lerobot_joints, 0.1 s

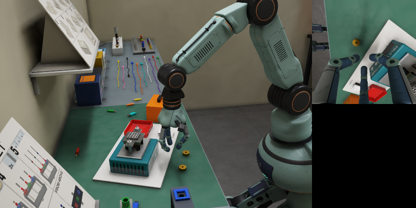R joints -13 11 106 -3 51 35, 427 99 894, 1 0 -100, 94 -34 1, 29, tips 0 -21 147, 20 12 147, -20 12 147. Torso joints 151. Base. Camera 558 987 1469, -8 -90 -42, -99 11 -4
{"j1.pos": -13.1, "j2.pos": 11.2, "j3.pos": 105.8, "j4.pos": -3.3, "j5.pos": 51.4, "j6.pos": 34.7, "grip.pos": 20, "thumb_x.pos": 0.0, "thumb_y.pos": -20.5, "thumb_z.pos": 146.6, "index_x.pos": 20.3, "index_y.pos": 11.8, "index_z.pos": 146.9, "middle_x.pos": -20.1, "middle_y.pos": 11.7, "middle_z.pos": 146.9, "t1.pos": 151.4, "forward.pos": 0.0, "left.pos": 0.0, "turn_left.pos": 0.0}

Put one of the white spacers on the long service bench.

{"j1.pos": -9.8, "j2.pos": 12.3, "j3.pos": 97.5, "j4.pos": -2.4, "j5.pos": 58.6, "j6.pos": 30.6, "grip.pos": 13, "thumb_x.pos": 0.0, "thumb_y.pos": -13.0, "thumb_z.pos": 143.6, "index_x.pos": 11.2, "index_y.pos": 6.3, "index_z.pos": 142.4, "middle_x.pos": -11.1, "middle_y.pos": 6.2, "middle_z.pos": 142.3, "t1.pos": 151.4, "forward.pos": 0.1, "left.pos": 0.0, "turn_left.pos": 0.0}
